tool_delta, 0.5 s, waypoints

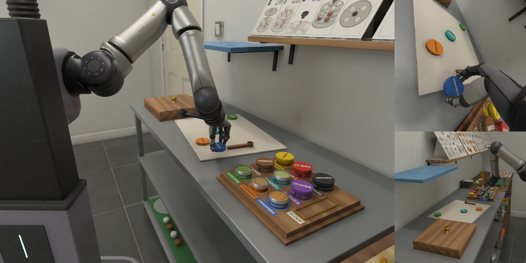R 70 357 754, 0 100 1, 56 0 83, 46, tips 13 10 105, 20 68 105, 5 69 105, -8 34 50. Base. Camera 416, 0 38 92, 100 0 0

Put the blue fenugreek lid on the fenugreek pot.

R385435474501500550485t501513499i499494500m500493499r500502497 B500500500
